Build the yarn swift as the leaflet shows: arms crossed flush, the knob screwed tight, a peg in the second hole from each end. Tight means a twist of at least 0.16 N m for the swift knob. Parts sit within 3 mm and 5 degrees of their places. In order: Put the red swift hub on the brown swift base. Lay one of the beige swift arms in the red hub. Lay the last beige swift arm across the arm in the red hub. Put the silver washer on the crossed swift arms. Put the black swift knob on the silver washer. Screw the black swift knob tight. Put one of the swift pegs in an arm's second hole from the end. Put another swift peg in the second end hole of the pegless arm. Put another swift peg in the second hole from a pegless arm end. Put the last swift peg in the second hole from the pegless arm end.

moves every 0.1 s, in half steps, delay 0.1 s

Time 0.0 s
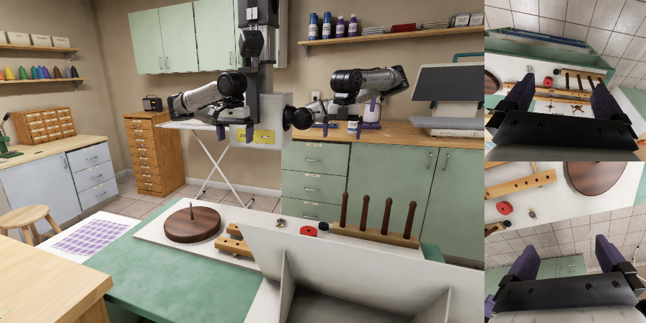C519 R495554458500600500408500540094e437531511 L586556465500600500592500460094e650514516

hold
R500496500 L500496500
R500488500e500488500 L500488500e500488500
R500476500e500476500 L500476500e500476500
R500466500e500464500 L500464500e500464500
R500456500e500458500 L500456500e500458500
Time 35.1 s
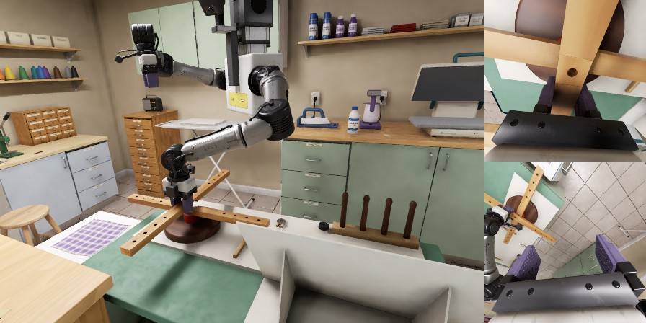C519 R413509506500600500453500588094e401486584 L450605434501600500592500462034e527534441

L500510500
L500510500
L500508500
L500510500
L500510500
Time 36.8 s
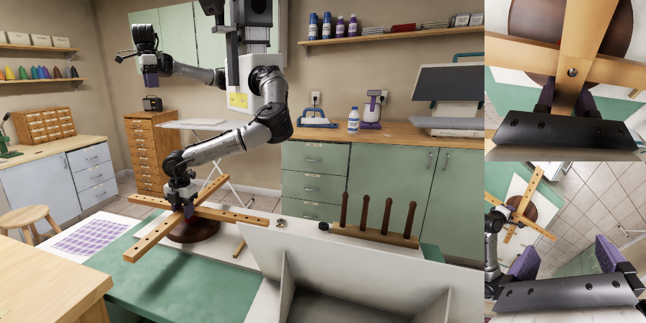C519 R413509506500600500453500588094e401486584 L450610434501600500593500463034e526537442

L500498496
L502498496
L504498497
L503498499
L501498503
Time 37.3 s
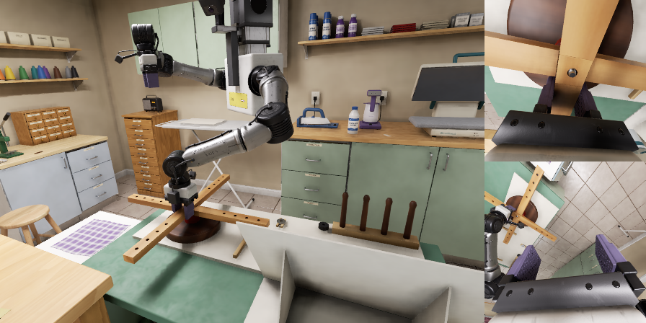C519 R413509506500600500453500588094e401486584 L450610434500600500593500463034e526537442

L498498504
L496498503
L496498500
L496498498
hold
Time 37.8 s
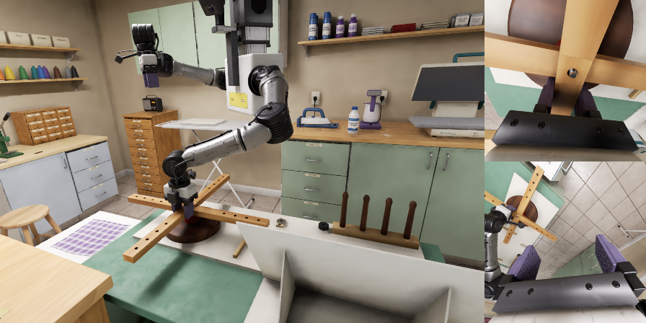C519 R413509506500600500453500588094e401486584 L450610434501600500593499462034e526537442

L501500498
hold
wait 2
L500500500
L500504500
L500508500
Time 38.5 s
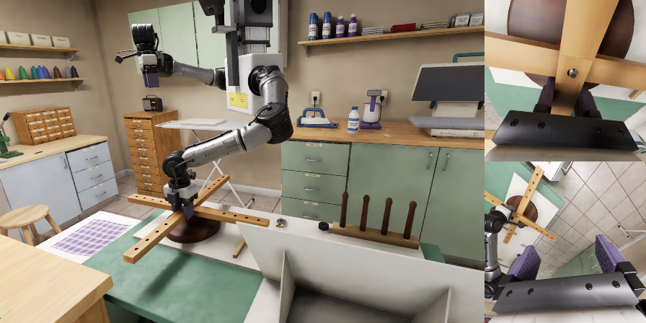C519 R413509506500600500453500588094e401486584 L450611434500600500593500463034e526537442

L500508500
L500508500
L500508500
L500506500
hold
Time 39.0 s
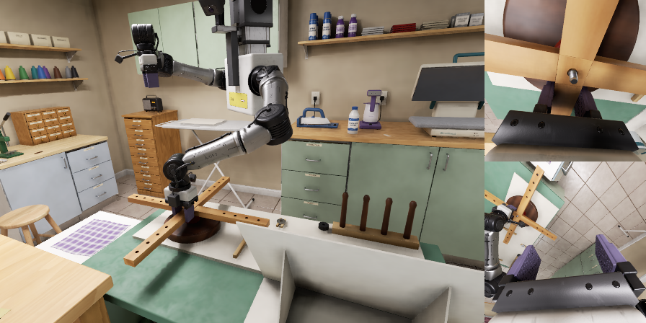C519 R413509506500600500453500588094e401486584 L450613434500600500593500463034e526538442

hold
L500502500500500500516
hold
hold
hold
hold
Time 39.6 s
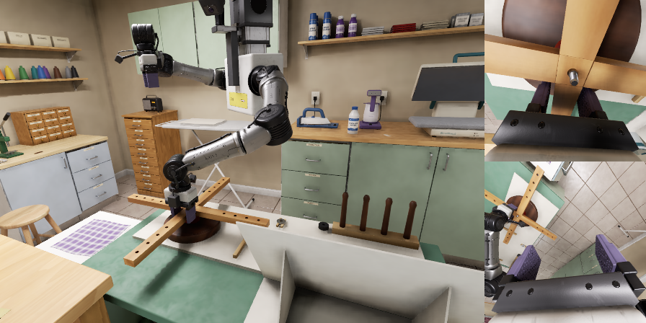C519 R413509506500600500453500588094e401486584 L450614434500600500593500463050e526538442

hold
L500484500
L504458500
L520434502
L547424505
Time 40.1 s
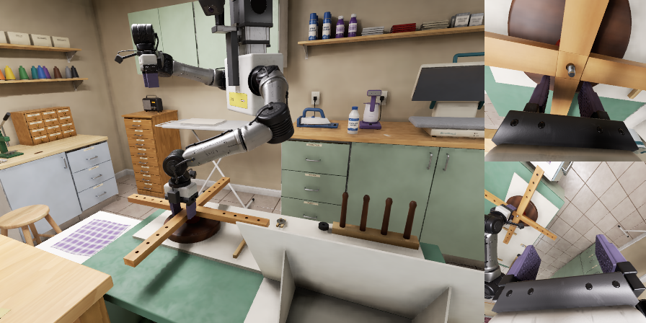C519 R413509506500600500453500588094e401486584 L451608434500600500593500463050e527537442

L575440509500500500503
L598470513
L608498516
L612516516
L610522515502500501504
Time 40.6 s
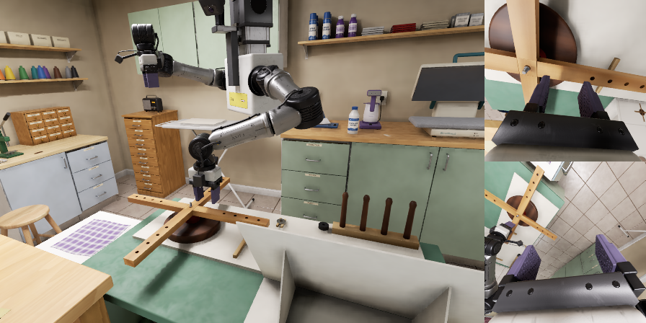C519 R413509506500600500453500588094e401486584 L473599437500600500593500463052e548526441

L610522515
L610522515
L610522515
L609522514
L609522514
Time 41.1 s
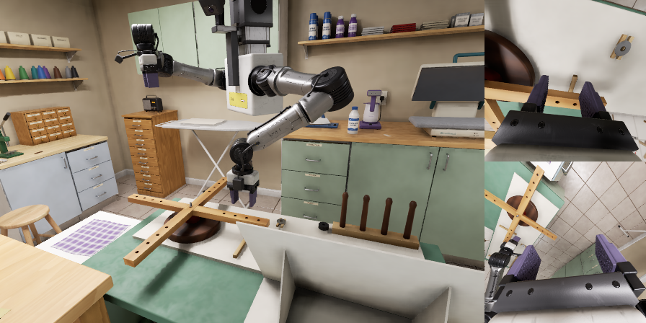C519 R413509506500600500453500588094e401486584 L503605441499600500593501463054e569514445

L610524515
L608524516e541460525
L591526513e534472521
L564528508
L537524504
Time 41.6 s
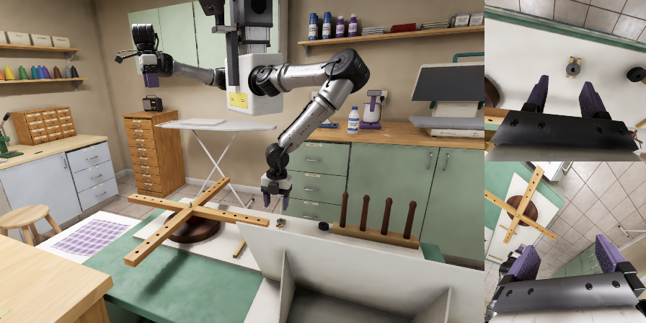C519 R413509506500600500453500588094e401486584 L530611445499600500593501463054e581503452

L515512501
hold
hold
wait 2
L497516496498502499497
L495534493498502499496
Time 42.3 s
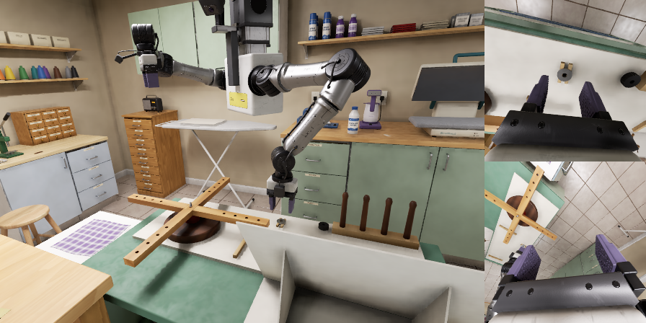C519 R413509506500600500453500588094e401486584 L533614445500600500593501463054e582502452

L496546495500500500500
L497546496
L499538497500500500494
L500526500
L500514500
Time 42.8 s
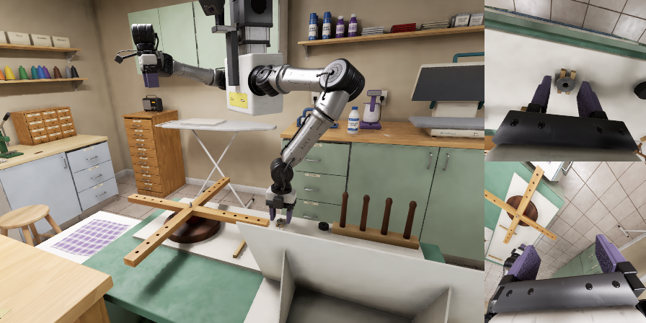C519 R413509506500600500453500588094e401486584 L532624444500600500593500462044e577509449

hold
hold
hold
L500498500500500500472
hold
L500500500
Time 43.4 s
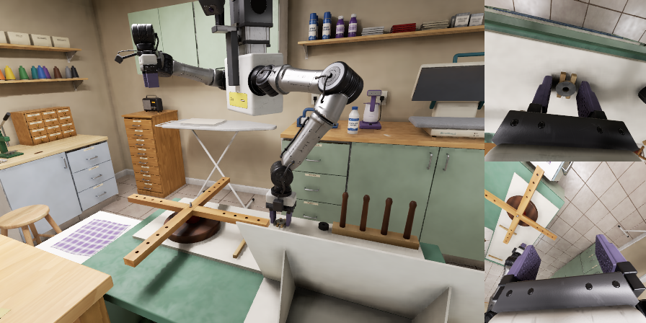C519 R413509506500600500453500588094e401486584 L532626444500600500593500462044e576511449

hold
hold
hold
hold
hold
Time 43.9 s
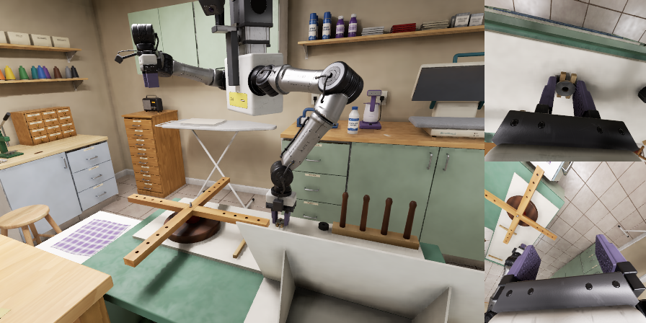C519 R413509506500600500453500588094e401486584 L532626444500600500593500462031e576511449

L496486500
L488464500
L466448500500498500500
L435446498500496500500
L409454500500494500500
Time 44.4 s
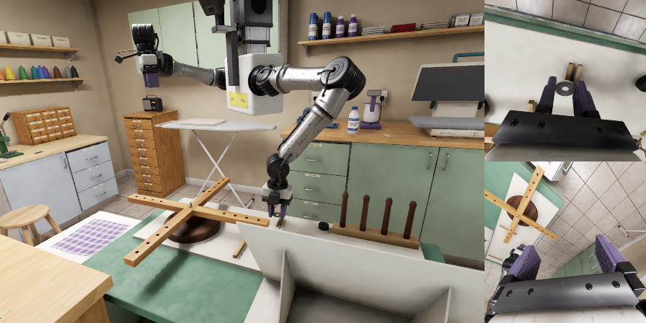C519 R413509506500600500453500588094e401486584 L527618444500600500593500463031e578508449

L400464500500494500500
L397472501500494500500
L395476500500494500500
L395476500500494500500
L397476501500494500500
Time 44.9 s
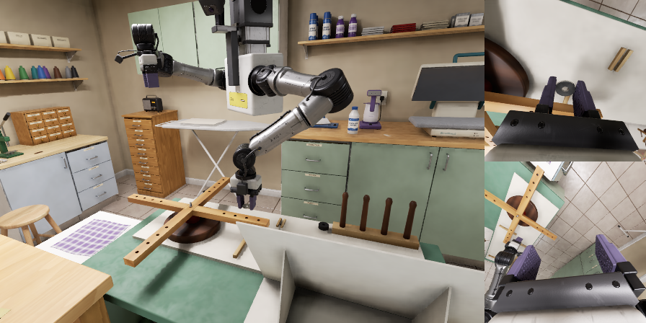C519 R413509506500600500453500588094e401486584 L500609444500600500595500468031e569515445

L395476500500494500500
L395476500500494500500
L395476500500494500500e421530486
L397476501499494502500
L398478499499496502500
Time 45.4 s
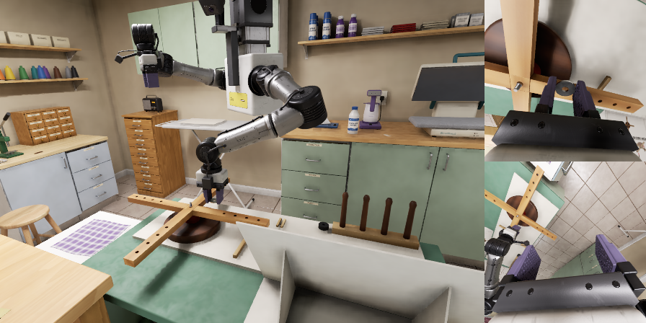C519 R413509506500600500453500588094e401486584 L472602444500600500596500474031e550526441

L407488499500496500500
L429498500500496500500
L463512500
L488516500
L497510501
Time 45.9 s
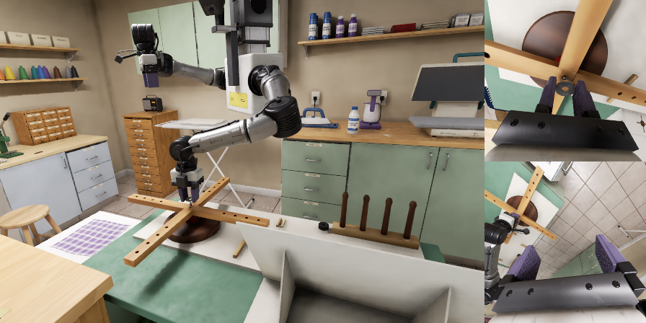C519 R413509506500600500453500588094e401486584 L454602444500600500597500477031e533532440

hold
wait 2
L501502498
L501504498
L500506500
L500508500
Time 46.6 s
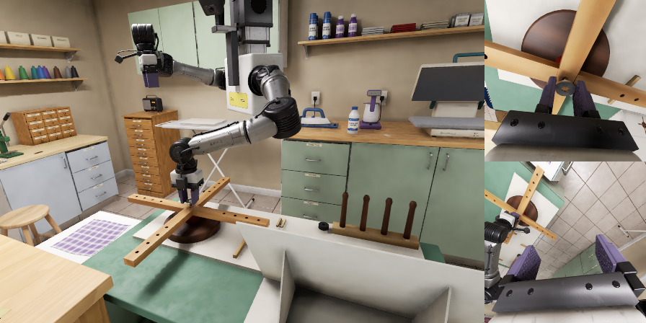C519 R413509506500600500453500588094e401486584 L454603443500600500597500477031e532533441

L500508500
L500510500
L500510500
L500510500
L500510500
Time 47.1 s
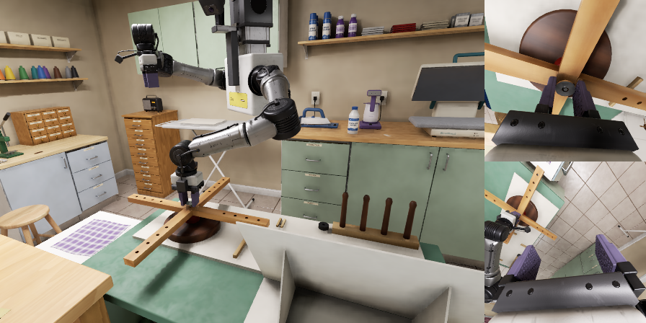C519 R413509506500600500453500588094e401486584 L454605443500600500597500477031e532534441

L500510500
L500510500
L501508498
L500506500
L500500500
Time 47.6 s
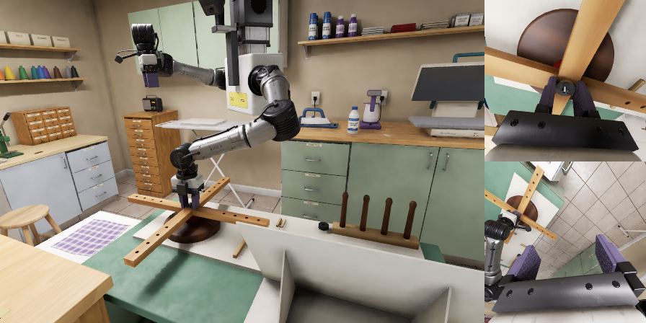C519 R413509506500600500453500588094e401486584 L454607443500600500597500477031e531535441

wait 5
L503502499
L504502497
hold
L504502502
L503502504
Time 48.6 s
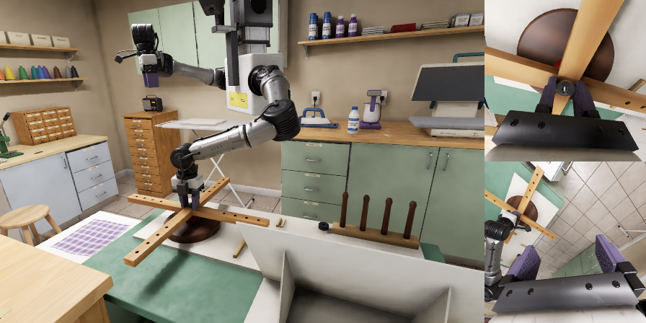C519 R413509506500600500453500588094e401486584 L454607443500600500597500477031e531535441

L500502504
L497502501
L496502500
L496500498
L497498496
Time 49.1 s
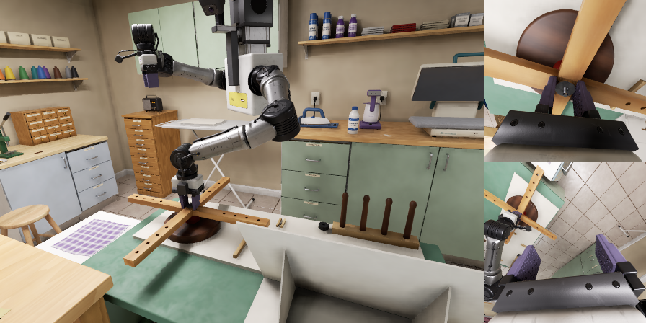C519 R413509506500600500453500588094e401486584 L454608444500600500597500477031e531535441

L500498496
hold
hold
L500500500
hold
hold
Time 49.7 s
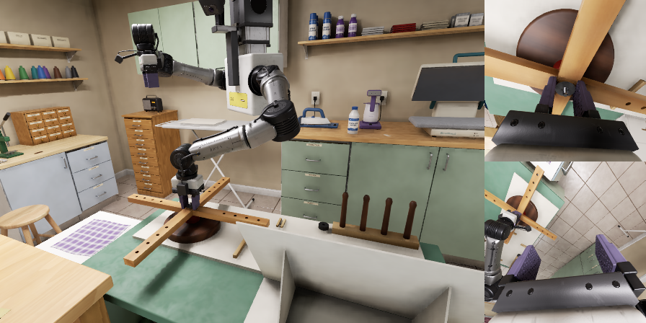C519 R413509506500600500453500588094e401486584 L454608443500600500597500477031e531535441

L500500500500500500517
hold
hold
hold
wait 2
L503496499500498500500
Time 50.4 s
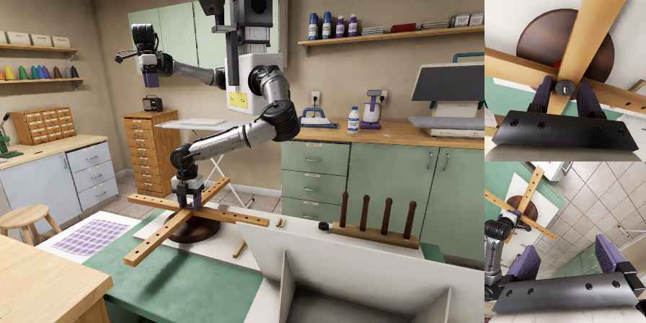C519 R413509506500600500453500588094e401486584 L454608443500600500597500477048e531535441

L513478498500496500500
L529462497500492500500
L560464494500480500500
L588480493500470500503
L604496493500466500500
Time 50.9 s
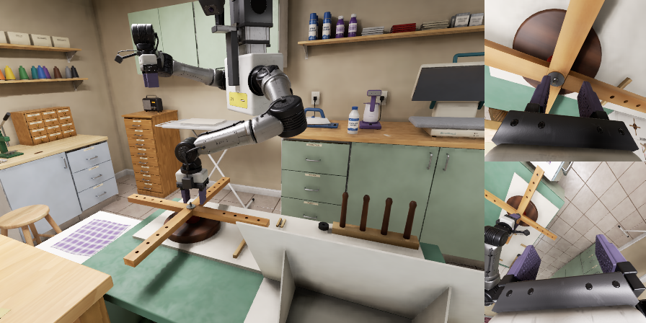C519 R413509506500600500453500588094e401486584 L460602443500600500599500484048e539531440

L607506492500466500504
L607510492500466500500
L609512493501466498503
L607512492501466498500
L607510492500466500500
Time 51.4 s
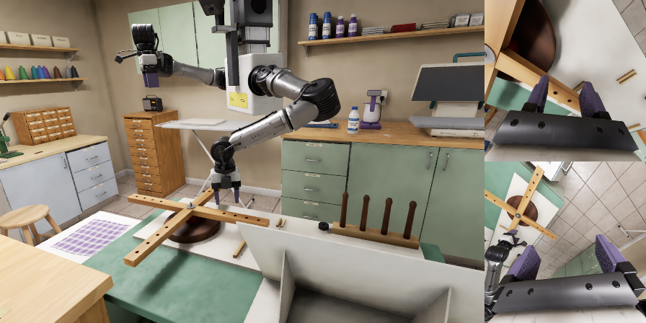C519 R413509506500600500453500588094e401486584 L489603441500600500599500516053e562520443

L607510492500466500500
L607512492500468500500
L605512491500466500500
L607510492500466500500e548450529
L607510492500466500500e545454529
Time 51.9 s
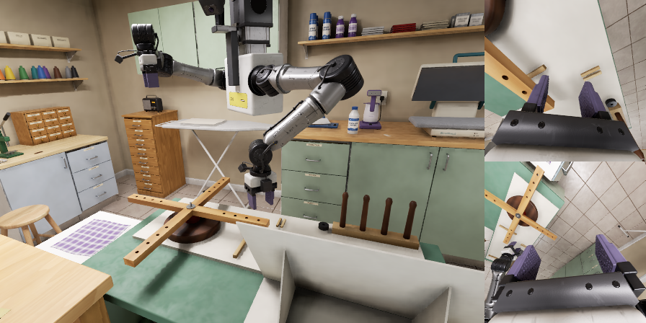C519 R413509506500600500453500588094e401486584 L517606439500600500589500546053e578505449

L607510492502466501500
L607512492501466498500
L607512492501466498500
L604512493500466500500
L600514493500468500500
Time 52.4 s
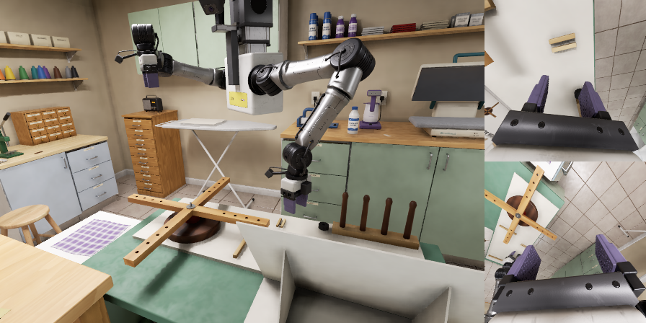C519 R413509506500600500453500588094e401486584 L546609437500600500570500572053e587494456

L575520496500476500500
L548522496500486500500
L522516498500494500500
L507506499
hold
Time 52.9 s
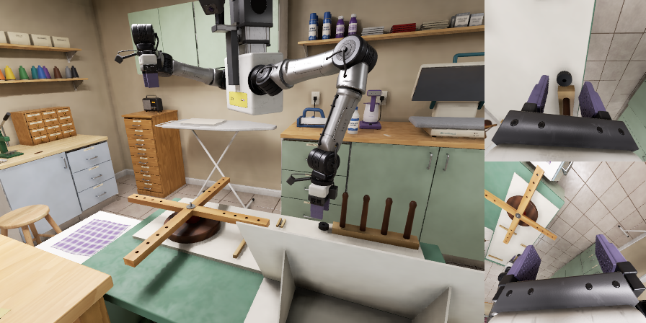C519 R413509506500600500453500588094e401486584 L563613436500600500555500584053e588492458

hold
L500500500
L500502500500500500497
L504518497
L506534497
L506546497
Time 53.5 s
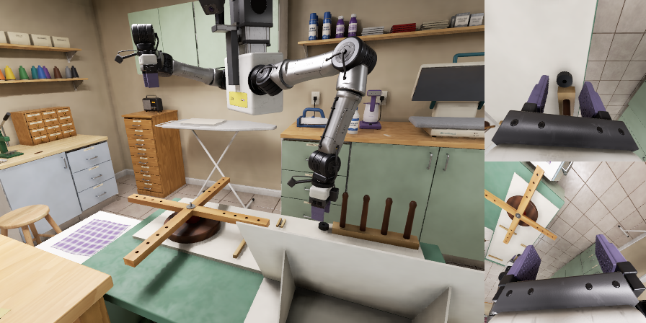C519 R413509506500600500453500588094e401486584 L564616436500600500555500584053e587493457

L505550498
L503542499498500499494
L502528501
L500514500
hold
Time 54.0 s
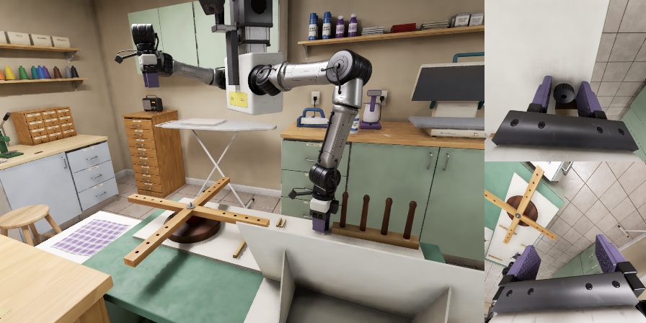C519 R413509506500600500453500588094e401486584 L565626436500600500555500584044e583502453

L501500498
hold
hold
L500500500500500500472
hold
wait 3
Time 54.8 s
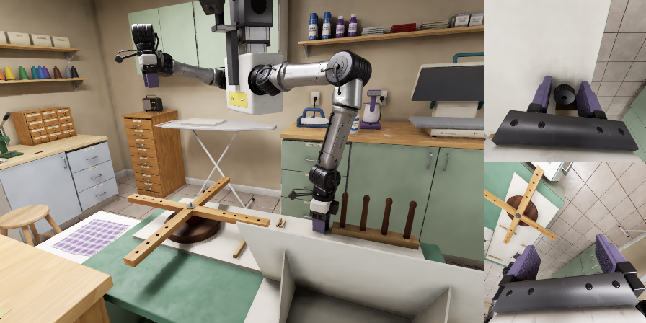C519 R413509506500600500453500588094e401486584 L565627436500600500555500584044e582502453

hold
hold
hold
L500496500
L493476501
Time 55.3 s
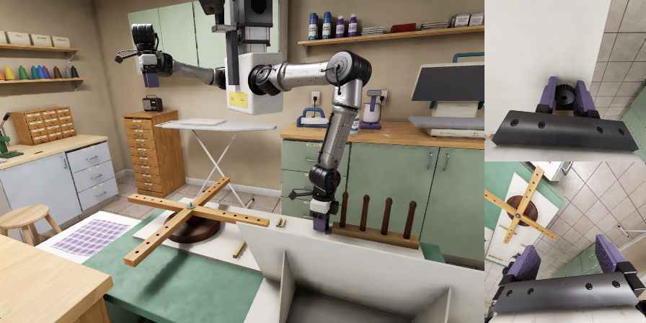C519 R413509506500600500453500588094e401486584 L565627436500600500555500584030e582502453

L478454502
L448446503e520472518
L418452508e514488512
L401464510
L397474510
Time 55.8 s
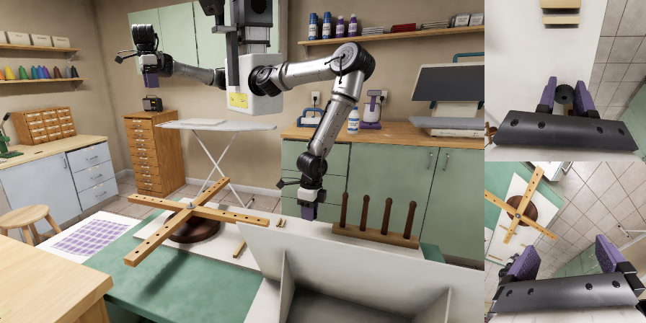C519 R413509506500600500453500588094e401486584 L552615437500600500555500584030e586497456

L395482509
L394482510
L394482510
L395482509
L395482509
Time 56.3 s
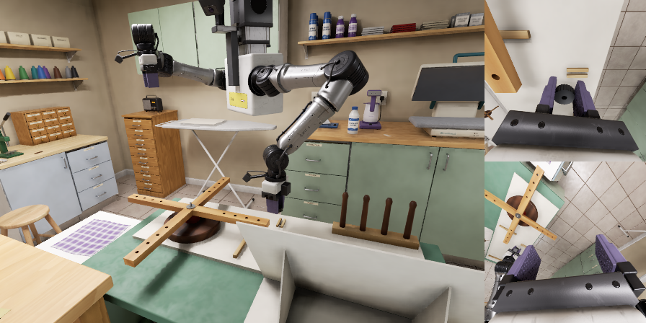C519 R413509506500600500453500588094e401486584 L524610439500600500555500584030e581504451

L395482509
L394482510
L395482509
L395480509
L395480509
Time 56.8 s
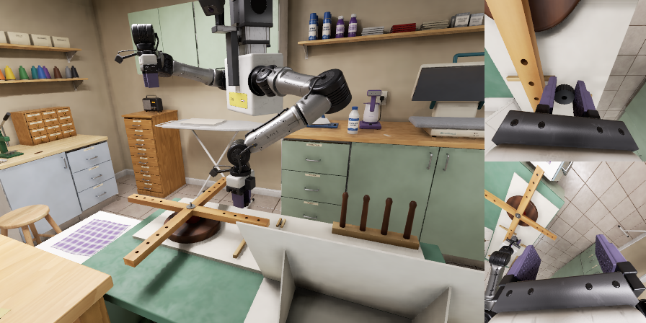C519 R413509506500600500453500588094e401486584 L496605441500600500555500584030e568516445

L394482510e425538482
L394482510e417534484
L395480509e415530488
L397482510
L402488508
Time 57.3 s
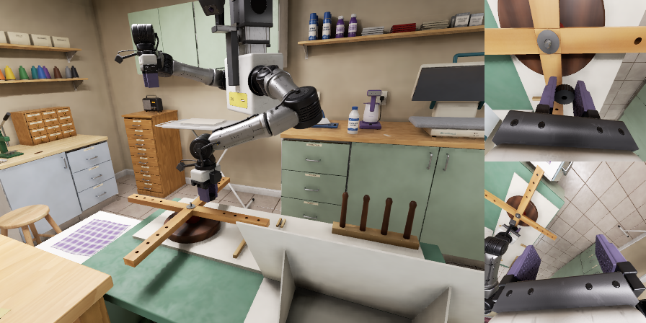C519 R413509506500600500453500588094e401486584 L467600444500600500555500584030e547526440

L414496508
L445510504
L476518503
L496514500
L500506500
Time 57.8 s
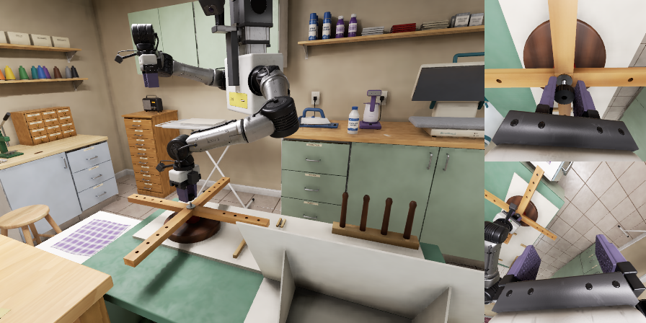C519 R413509506500600500453500588094e401486584 L452601445500600500555500584030e531532440

hold
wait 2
L500502500
L500504500
L500506500
L500508500
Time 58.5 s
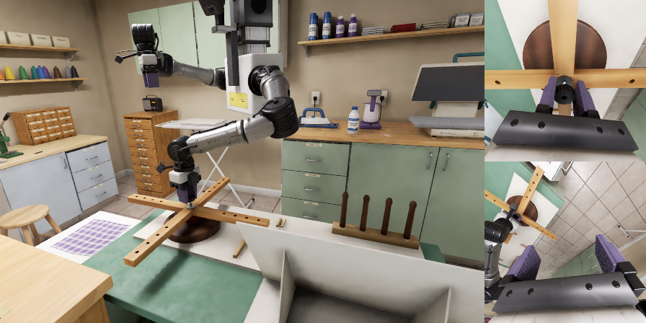C519 R413509506500600500453500588094e401486584 L452602445500600500555500584030e530533441

L500510500
L500512500
L500514500
L500510500
L500504500
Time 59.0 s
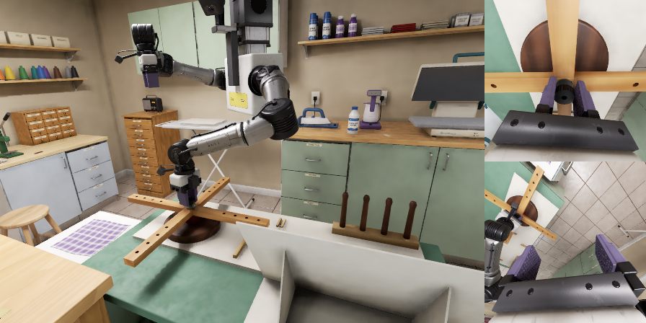C519 R413509506500600500453500588094e401486584 L452604445500600500555500584030e530534441

hold
hold
L500502500500500500514
L500502500500500500512
hold
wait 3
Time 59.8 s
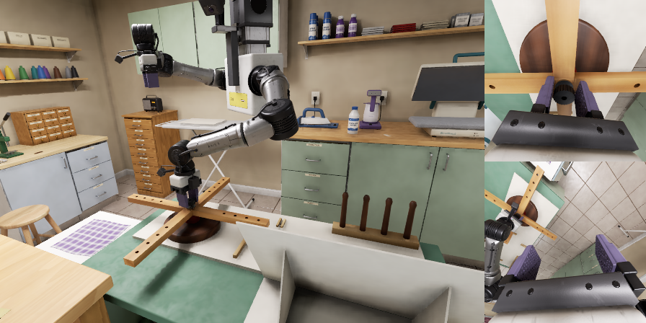C519 R413509506500600500453500588094e401486584 L452605445500600500555500584042e530534441

L504500497
L510498494
L511498492500500500474
hold
hold
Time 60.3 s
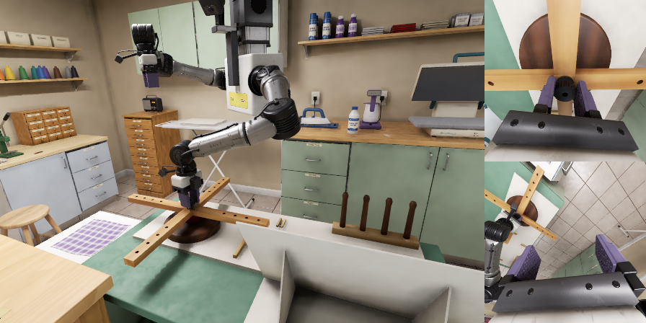C519 R413509506500600500453500588094e401486584 L454605444500600500555500584031e531534441

L500500500
L500500500500524500500
L500500500500568500500
L500500500502602501500e496490498
L500500500502612501500
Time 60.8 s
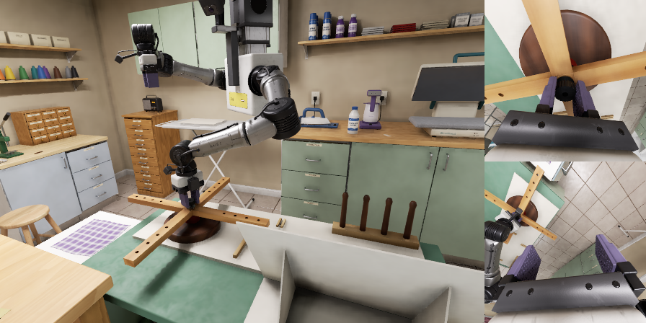C519 R413509506500600500453500588094e401486584 L454605444500600500579500561030e531533441

L500500500500612500500
L500500500500612500500
L500500500500614500500e495490497
L500500500500614500500
L500500500500612500500
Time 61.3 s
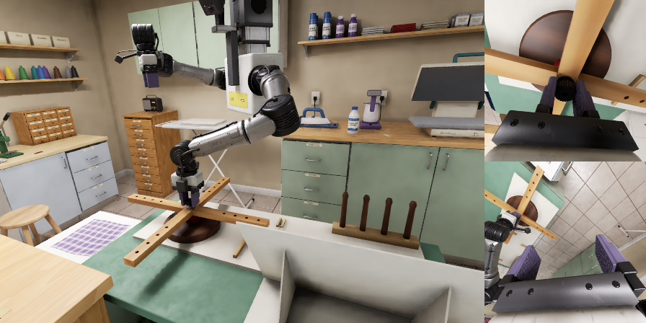C519 R413509506500600500453500588094e401486584 L454605444500600500593500462030e531531440

L500500500500612500500
L500500500500614500500
L500500500500614500500e496492498
L500500500500612500500
L500500500500612500500
